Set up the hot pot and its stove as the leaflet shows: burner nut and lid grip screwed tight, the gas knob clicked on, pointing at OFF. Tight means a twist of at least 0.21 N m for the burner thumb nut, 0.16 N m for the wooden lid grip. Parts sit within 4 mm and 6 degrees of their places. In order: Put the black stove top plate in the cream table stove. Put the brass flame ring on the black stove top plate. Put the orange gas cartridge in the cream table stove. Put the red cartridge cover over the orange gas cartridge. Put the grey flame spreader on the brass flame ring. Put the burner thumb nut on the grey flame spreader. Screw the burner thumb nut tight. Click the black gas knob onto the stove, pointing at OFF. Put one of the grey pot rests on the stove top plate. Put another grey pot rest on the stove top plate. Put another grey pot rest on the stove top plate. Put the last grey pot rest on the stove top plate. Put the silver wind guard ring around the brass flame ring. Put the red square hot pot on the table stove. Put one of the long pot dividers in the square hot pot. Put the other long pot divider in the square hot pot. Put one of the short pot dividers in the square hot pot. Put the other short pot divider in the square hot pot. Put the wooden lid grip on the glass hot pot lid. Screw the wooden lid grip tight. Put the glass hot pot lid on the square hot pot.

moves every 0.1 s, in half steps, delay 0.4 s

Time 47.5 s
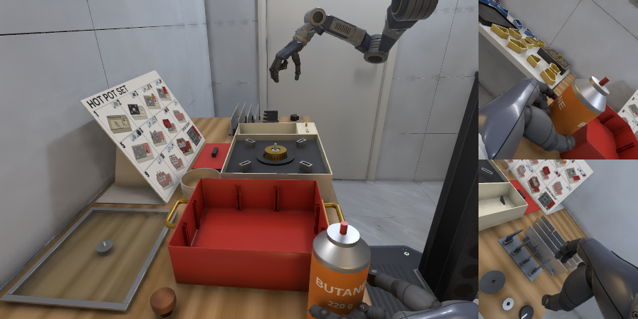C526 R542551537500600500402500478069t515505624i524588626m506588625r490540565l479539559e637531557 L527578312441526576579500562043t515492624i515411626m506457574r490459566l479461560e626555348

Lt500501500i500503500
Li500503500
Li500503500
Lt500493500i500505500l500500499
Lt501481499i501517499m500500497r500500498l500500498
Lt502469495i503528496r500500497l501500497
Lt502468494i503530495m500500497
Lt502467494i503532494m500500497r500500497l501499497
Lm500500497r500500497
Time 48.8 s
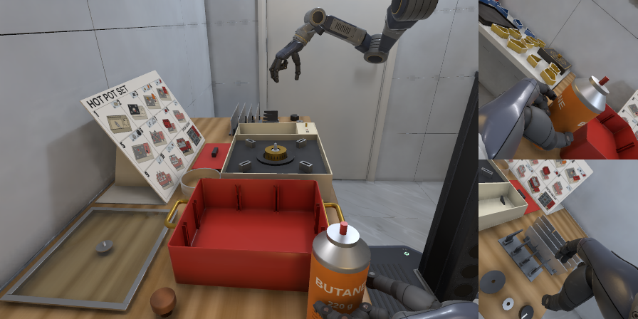C526 R542551537500600500402500478069t515505624i524588626m506588625r490540565l479539559e637531557 L527578312441526576579500562038t515489625i515416626m506457569r490460562l479460556e626555348

L503480500
L502458501m500500497r500499498l500499498e514496495
L502430501
L502408501t505467494m500499498r500499498l500499499
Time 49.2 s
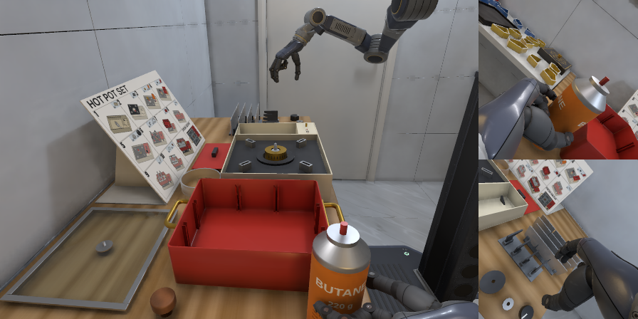C526 R542551537500600500402500478069t515505624i524588626m506588625r490540565l479539559e637531557 L527578312441526576579500562038t514489624i516416626m506457566r490459558l479460553e627555348

R502500501 L501398508498504499500
L499400522495510496500e512482474
L496420542491518496500t506467494i502532494m500499500r499499499e508478469
L496442559486526492500
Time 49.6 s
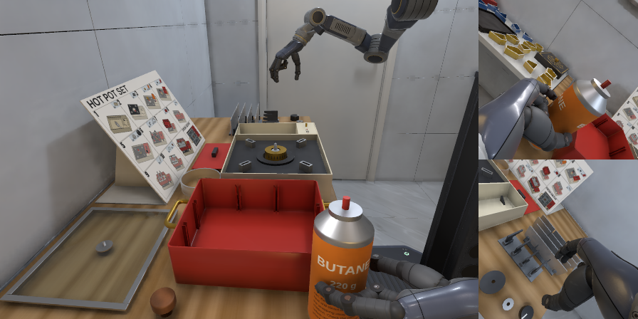C526 R542551537500600500402500478069t515505624i524588626m506588625r490540565l479539559e637531557 L527565312440526576579500562038t513489624i516416626m506456563r490459557l478459551e630554347

L492464567484530491500
L491482568483530492500
L493490570482530494500
L493494570482530494500e483480480
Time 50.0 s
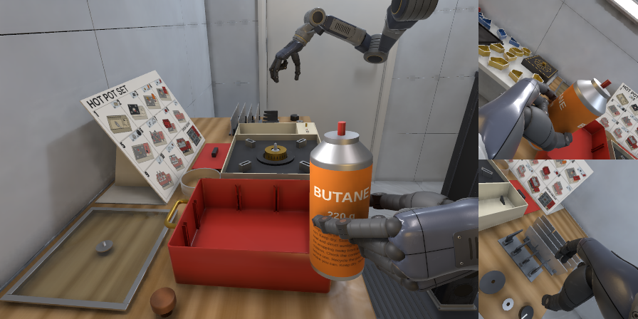C526 R542551537500600500402500478069t515505624i524588626m506588625r490540565l479539559e637531557 L526547323455537582588500548039t515490624i514416625m506455563r490457556l478459551e632550341

L494494568482530494500e481478478
L493494570481530496500e477482480
L493494570481530498500e473484482
L493494570481530498500e472482484
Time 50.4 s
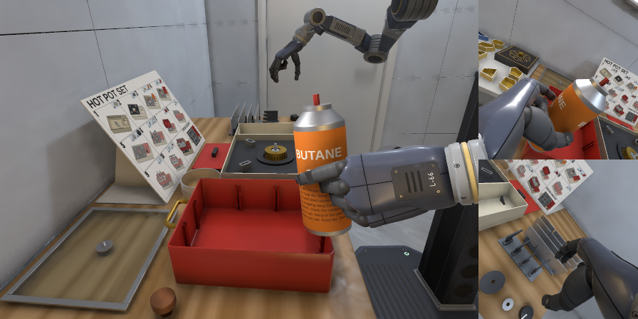C526 R542551537500600500402500478069t515505624i524588626m506588625r490540565l479539559e637531557 L524546339477550583596500527039t515490625i514416625m506455563r489457556l478459551e628546336

L493494570480528500500e468480486
L493494570480528500500e465480486
L494494571482530501500e461480488
L494494571480530503500e459480492
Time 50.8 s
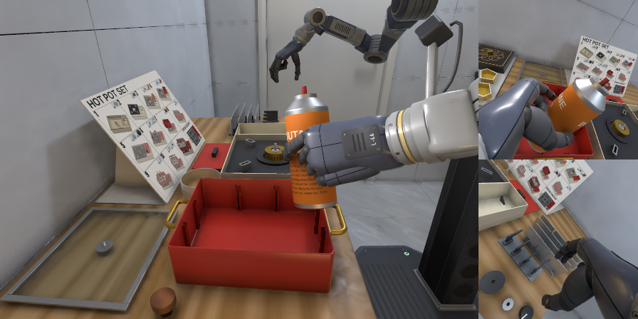C526 R542551537500600500402500478069t515505624i524588626m506588625r490540565l479539559e637531557 L523546354497563578600500504039t515490625i514416625m506455563r489457556l478459551e623542332

L494494571482528504500e458480493
L494494571482528504500e456478495
L494494571481530506500e451478498
L496496572481530508500t502467493e449478502
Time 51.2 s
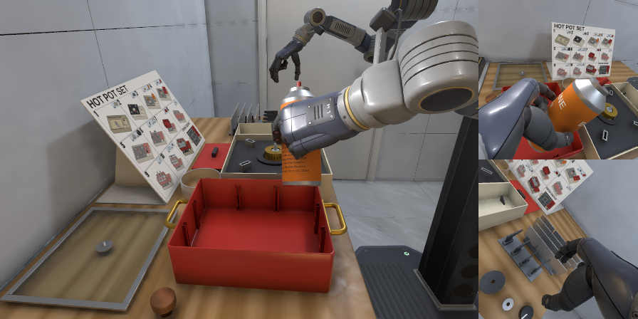C526 R542551537500600500402500478069t515505624i524588626m506588625r490540565l479539559e637531557 L522546369513574566598500481039t516490625i514416625m506455563r489457556l478459551e614538330

L496496572483528510500e449478504
L497494570483528510500e448478509
L497494570484530511500e446478512
L497496570484530511500e444476515
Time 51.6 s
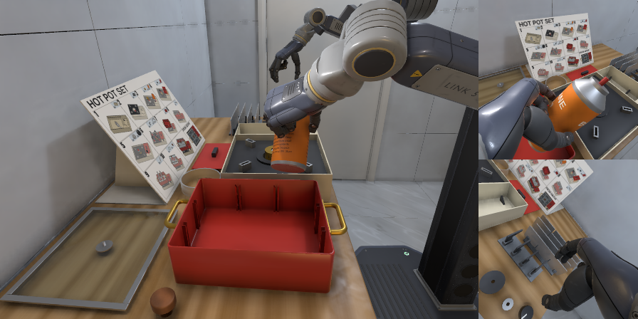C526 R542551537500600500402500478069t515505624i524588626m506588625r490540565l479539559e637531557 L521546385523584550591500459039t516490625i514416625m506455563r489457556l478459551e604533329

L497496570484528511500e444478521
L497494570485528514500e445478524
L499496572486530515500e447478528
L499496572489530514500e447478530
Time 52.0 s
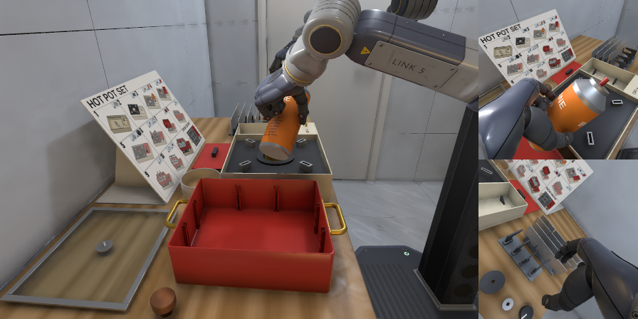C526 R542551537500600500402500478069t515505624i524588626m506588625r490540565l479539559e637531557 L520546398525590535581500441039t515490624i514416625m506455563r489457556l478459551e592528332

L497496570488528516500
L498496569488528516500
L500494570490528517500
L500496570491528518500
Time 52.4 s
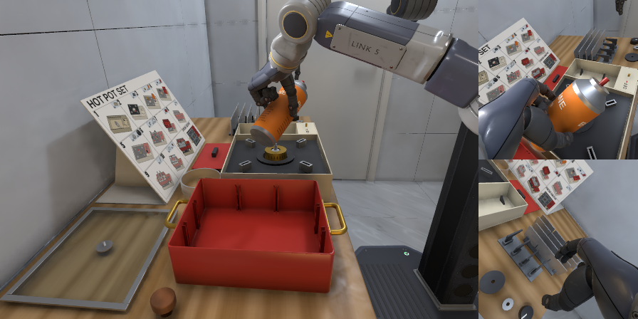C526 R542551538500600500402500478069t515505624i524588626m506588625r490540565l479539559e637531557 L518546416521596518563500422039t515490624i514416625m506455563r489457556l478459551e580523338

L501496568491530518500e460480543
L501496568494530518500e462478544
L501496568494528518500e465482546
L499496567496528519500e468486549
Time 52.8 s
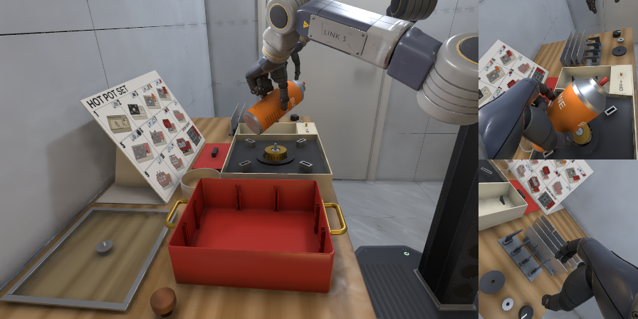C526 R542551538500600500402500478069t515505624i524588626m506588625r490540565l479539559e637531557 L517546432511599505544500410039t515490624i514416625m506455563r489457556l478459551e570519347

L499496567497530520500e472488551
L501498566497530520500e474490551
L501498566497528520500t501467494e477490550
L501498566500528520500e482494551
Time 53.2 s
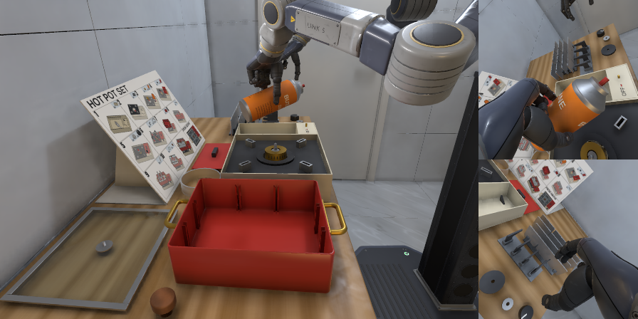C526 R542551538500600500402500478069t515505624i524588626m506588625r490540565l479539559e637531557 L516545445499600500525500403039t515490624i514416625m506455563r489457556l478459551e562515357

L501510566502530521500e487502550
L501528558501528518500e492510547
L502552537500518513500e502524527
L502568514e510536513
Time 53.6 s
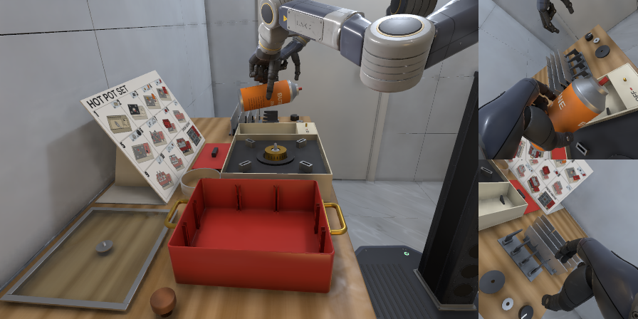C526 R542551538500600500402500478069t515505624i524588626m506588625r490540565l479539559e637531557 L515546463482598501499501400039t515490625i514416626m506455563r489457556l478459551e557513368

L502558501502502501500e511532506
L502536497e506518502
L504516498502500501500
hold
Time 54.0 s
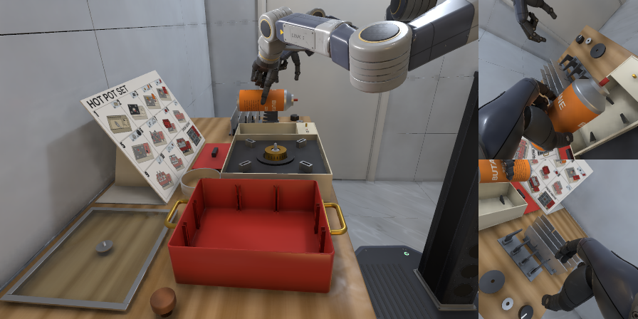C526 R542551538500600500402500478069t515505624i524588626m506588625r490540565l479539559e637531557 L515559470475597503488500401039t515490625i514416626m506455563r489457556l478459551e557518375

hold
hold
hold
L502496497
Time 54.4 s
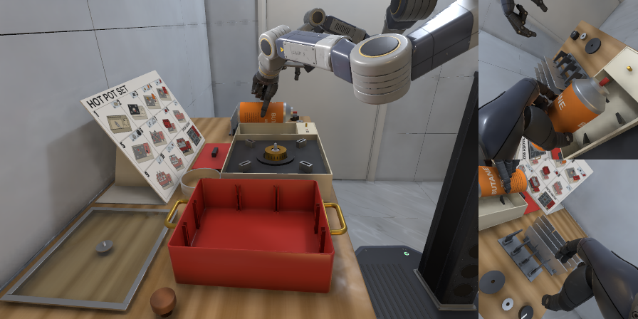C526 R542551538500600500402500478069t515505624i524588626m506588625r490540565l479539559e637531557 L515562470474597504488501401039t515490625i514416626m506455563r489457556l478459551e558520375

L502496494
hold
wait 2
L500506500500500497500
L499520502499500494500
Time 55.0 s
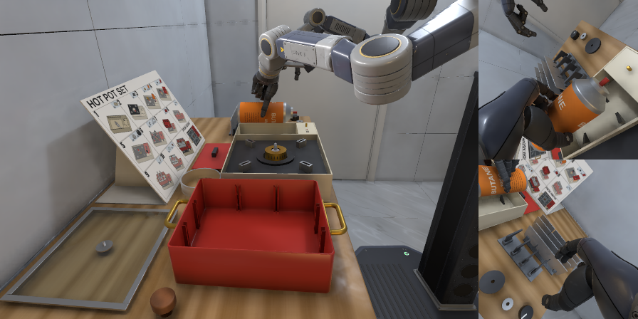C526 R542551538500600500402500478069t515505624i524588626m506588625r490540565l479539559e637531557 L515562470474597504488501401039t515490625i514416626m506455563r489457556l478459551e558521375

L500528500
L501530498
L504532498
L504536498
L502536497
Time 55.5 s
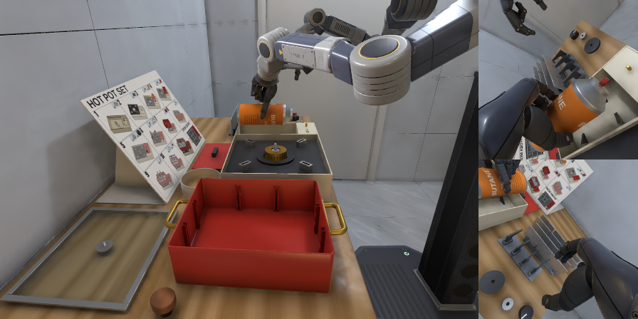C526 R542551538500600500402500478069t515505624i524588626m506588625r490540565l479539559e637531557 L514567470477597503488500401039t515490625i514416626m506455563r489457556l478459551e559522376

L501536498
L501536498
L504534498e505510506
L502528497e504506505
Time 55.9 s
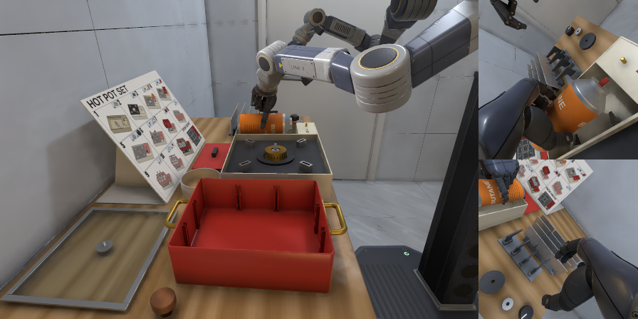C526 R542551538500600500402500478069t515505624i524588626m506588625r490540565l479539559e637531557 L514574470477597503488500401039t515490625i514416626m506455563r489457556l478459551e561527377

L502522497e502506507
L502510497
hold
hold
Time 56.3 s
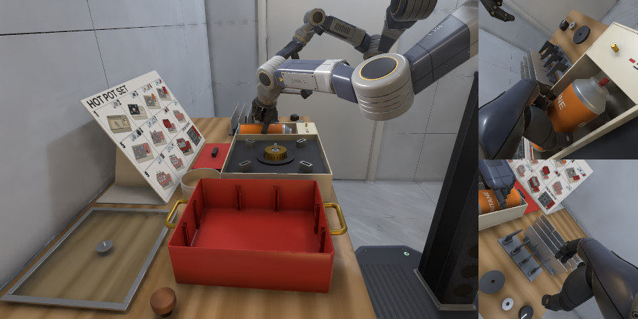C526 R542551538500600500402500478069t515505624i524588626m506588625r490540565l479539559e637531557 L514583470477597503487500401039t515490625i514416626m506455563r489457556l478459551e562529378

L502500497t500483498i502517499
Lt500501500i500501500
Lt500502500i500499500
Lt500503500i500498500
Lt500504500i500497500
Lt500510499i500492500m500501503r500501502l500500502
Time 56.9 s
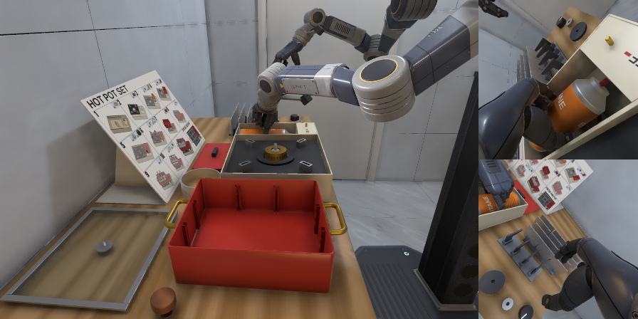C526 R542551538500600500402500478069t515505624i524588626m506588625r490540565l479539559e637531557 L514585470477597503488500401041t514491625i515415626m506455563r489457556l478459551e563530379

Lt501511499m500501507r500502506l500501504
Lt501512499i500496500m500502507r500501504l500501503
Lt501512498i501496499m500501507r501502504l501502505
Lt501513498i501495499m500500505r500501505l501500503
L502486494t501513498i501494499
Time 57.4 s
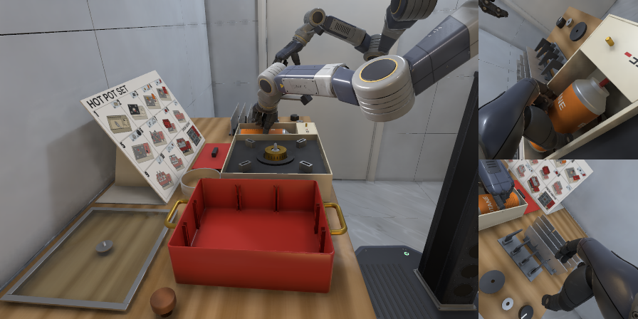C526 R542551538500600500402500478069t515505624i524588626m506588625r490540565l479539559e637531557 L514585471477597503487500401044t514492625i514411626m506456566r490459558l478459553e562530379

L502464494t501515498i501492499r500499503l500500502
L500434493t501516497i501491498m500500501r500500502
L499408492500496500500t500516497i500490498r500500501
L495412486500486497500t499513497r500500501e481458486
